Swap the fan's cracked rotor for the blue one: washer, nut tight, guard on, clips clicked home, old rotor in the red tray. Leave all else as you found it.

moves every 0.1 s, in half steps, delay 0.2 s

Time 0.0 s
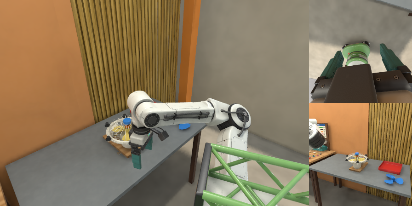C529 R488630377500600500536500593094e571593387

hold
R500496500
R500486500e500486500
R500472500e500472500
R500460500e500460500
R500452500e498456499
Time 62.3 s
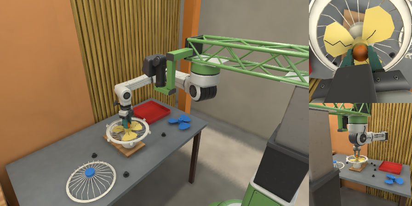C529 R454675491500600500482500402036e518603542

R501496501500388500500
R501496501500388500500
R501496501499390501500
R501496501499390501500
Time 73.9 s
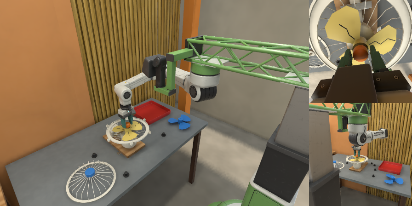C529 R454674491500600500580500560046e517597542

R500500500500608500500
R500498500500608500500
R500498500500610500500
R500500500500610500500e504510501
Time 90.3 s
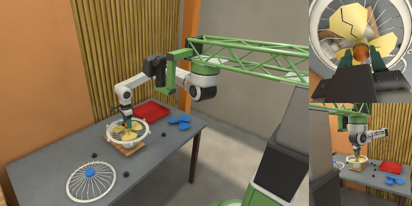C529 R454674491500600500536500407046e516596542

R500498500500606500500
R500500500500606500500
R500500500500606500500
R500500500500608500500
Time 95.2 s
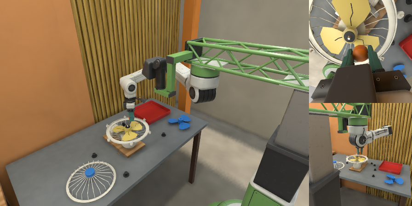C529 R465666502499600500496500600036e532589548

R578520578500528500500
R578522578500526500500
R578528575500526500500
R575538572501528499500
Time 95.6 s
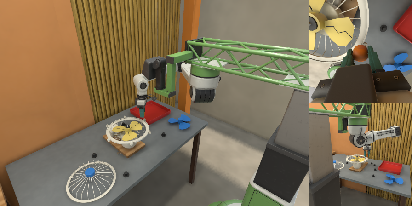C529 R482671519500600500516500599036e555590552

R569554566501528499500
R557572557500526500500
R547586547500526500500
R534598534500528500500
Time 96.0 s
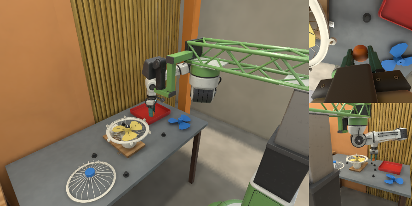C529 R497682533500600500535500594036e572596552

R524602524500528500500
R514600514501524499500
R508590508503520500500
R503574503501514501500
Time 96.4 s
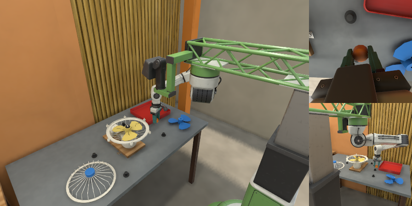C529 R502704538500600500553500585036e575609551

R501556501500508500500
R500542500500504500500
R500530500500502500515
R500514500
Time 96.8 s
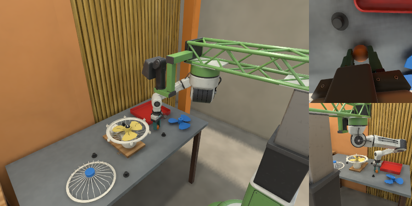C529 R503717539500600500559500581036e573617550

hold
hold
R501500499
hold
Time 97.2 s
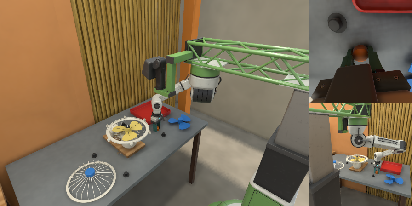C529 R503719539500600500559500580043e573619550

hold
hold
R499464499
R499428499
R497404500
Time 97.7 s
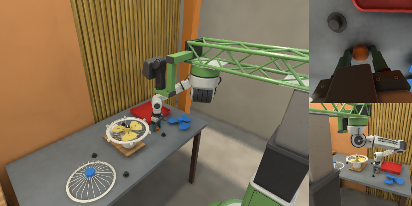C529 R503719539500600500559500581051e573617550

R494394494500500500488
R487388487
R479390479
R466398466
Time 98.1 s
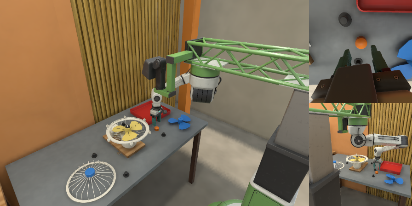C529 R502698538500600500559500581051e575602552

R455408455
R442426442
R432442432
R425460425
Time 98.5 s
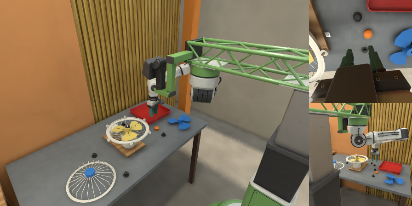C529 R494677530500600500559500581039e566590552

R422472422
R421480421
R421480421
R419482419
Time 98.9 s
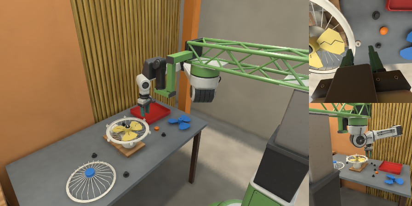C529 R478669514500600500559500581039e545588551

R421486421
R426498426
R438510438
R463530463
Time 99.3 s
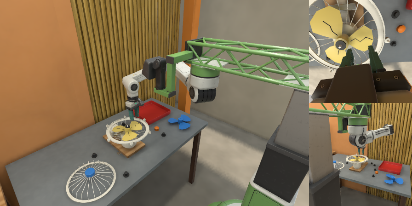C529 R461666497500600500559499581039e523588544

R487546487
R500548500
R500536500
R500518500
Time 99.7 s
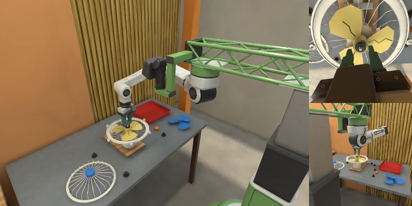C529 R454673491500600500559500581039e516594541

hold
R501500501
R501500501500500500460
hold
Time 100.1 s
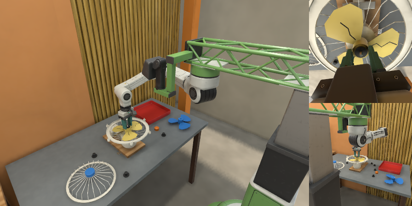C529 R454676491500600500559500581039e515595541

hold
hold
hold
hold
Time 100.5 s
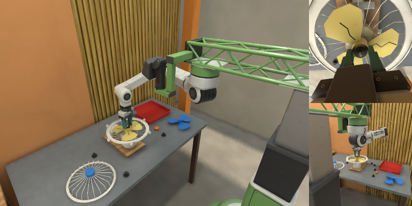C529 R454677491500600500559500581033e515595541

hold
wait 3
R500476500
R500452500
R503432508
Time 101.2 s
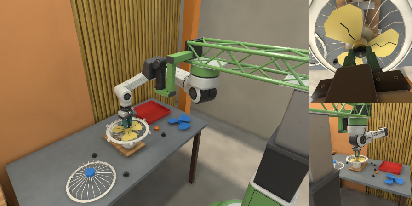C529 R454676491500600500559500581030e516594541

R506432523
R513462558
R520502591
R524528609
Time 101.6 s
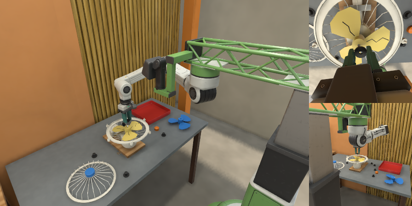C529 R455663494500600500559500581030e521587543

R523534607e564514527
R523534607
R523538605
R521548600
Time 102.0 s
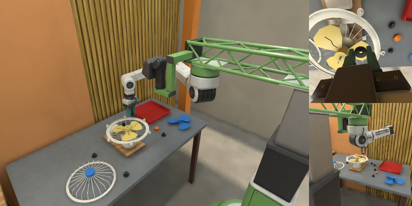C529 R460668517500600500559500581030e535590549

R520558593
R517572582
R516586569
R513598552
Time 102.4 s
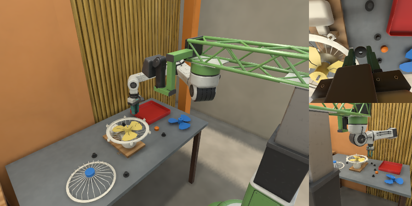C529 R464680538500600500559500581030e542598551

R510604538
R506600523
R501592513
R500576506
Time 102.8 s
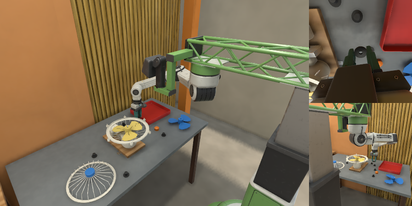C529 R466701548501600500559500581030e542612550

R500560503
R500542500
R501530499500500500510
R500516500
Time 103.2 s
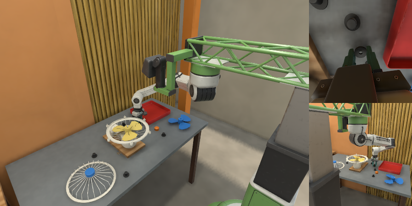C529 R467716549500600500559500581030e540620548

hold
hold
hold
hold
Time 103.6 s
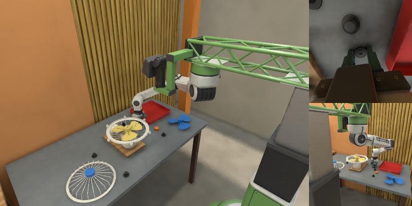C529 R467719549500600500559500581040e539622547

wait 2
R501466499500500500520
R500430497
R500402497
R499392490
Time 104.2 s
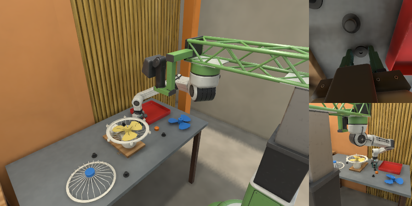C529 R467715549500600500559500581040e541617549

R496388482
R493392470
R490400456
R487406442
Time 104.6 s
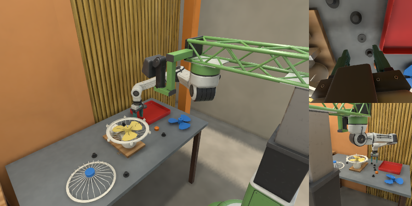C529 R466692546500600500559500581060e543602551

R484416425
R483430415
R482444405
R479456400
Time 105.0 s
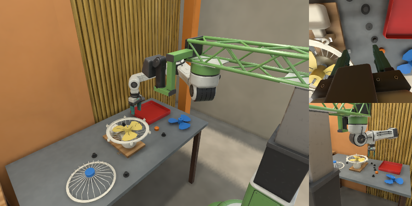C529 R463673533500600500559500581060e540591550

R477462395
R477464395
R479466394
R480476398
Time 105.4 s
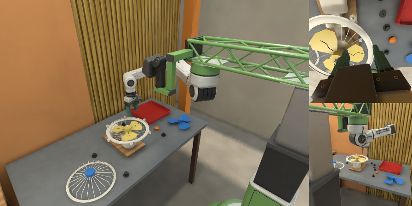C529 R459664511500600500559500581060e529585546

R483512421
R489550449
R496576476
R500580492
